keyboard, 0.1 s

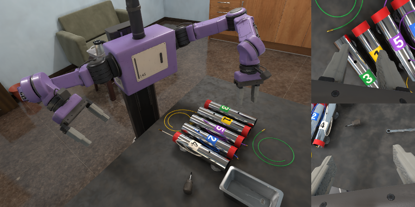R -249 429 400, 66 71 -25, -35 0 -94, 94. L 305 544 595, 1 97 -26, -100 0 -7, 46. Base. Camera 737, -9 65 75, 99 13 0

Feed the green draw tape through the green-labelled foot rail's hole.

L> d5 f5 s2 q7
